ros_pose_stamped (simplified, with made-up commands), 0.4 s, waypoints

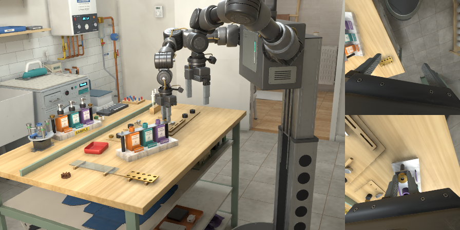R 512 -107 130, 0 0 -100, -58 82 0, 23. L 420 291 335, 0 0 -100, -39 92 0, 110. Base. Camera 640 1662 709, -9 -95 -30, -99 10 -3
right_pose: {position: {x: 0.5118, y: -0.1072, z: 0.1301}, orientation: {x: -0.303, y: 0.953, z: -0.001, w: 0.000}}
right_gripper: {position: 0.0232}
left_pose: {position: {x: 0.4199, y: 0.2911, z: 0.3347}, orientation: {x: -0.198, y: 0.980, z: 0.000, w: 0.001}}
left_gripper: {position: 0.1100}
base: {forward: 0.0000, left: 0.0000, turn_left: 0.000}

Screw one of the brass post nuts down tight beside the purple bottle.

right_pose: {position: {x: 0.5120, y: -0.1070, z: 0.1289}, orientation: {x: -0.060, y: 0.998, z: -0.001, w: 0.000}}
right_gripper: {position: 0.0342}
left_pose: {position: {x: 0.4204, y: 0.2908, z: 0.3349}, orientation: {x: -0.198, y: 0.980, z: 0.000, w: 0.001}}
